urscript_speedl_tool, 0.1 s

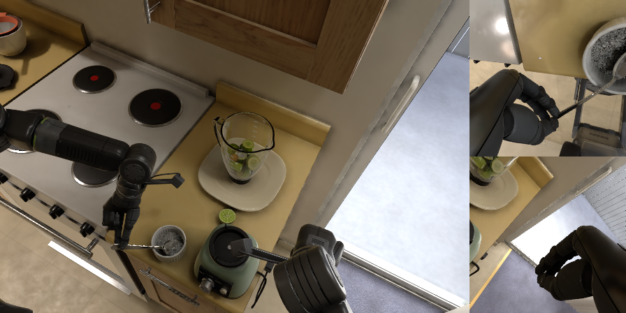R 174 616 214, 11 99 -5, 41 0 91, 0, tips 15 42 124, 23 50 126, 6 50 125, -10 42 60, -21 40 55. L -215 794 313, -10 53 -84, 41 -75 -52, 0, tips 15 -40 124, 23 -53 125, 5 -52 125, -10 -43 56, -22 -42 51. Camera 883, 6 80 59, 100 -7 0

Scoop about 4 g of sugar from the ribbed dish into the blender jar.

speedl(in_tool([0.000, 0.000, 0.000, 0.00, 0.00, 0.00]), a=5) # right
rq_move(255) # right
set_thumb([0.000, 0.000, 0.000]) # right
set_index([0.000, 0.000, 0.000]) # right
set_middle([0.000, 0.000, 0.000]) # right
set_ring([0.000, 0.000, 0.000]) # right
set_little([0.000, 0.000, 0.000]) # right
speedl(in_tool([-0.010, -0.007, 0.027, -0.59, 0.32, 0.15]), a=5) # left
rq_move(255) # left
set_thumb([0.000, 0.000, 0.000]) # left
set_index([0.000, 0.000, 0.000]) # left
set_middle([0.000, 0.000, 0.000]) # left
set_ring([0.000, 0.000, 0.000]) # left
set_little([0.000, 0.000, 0.000]) # left
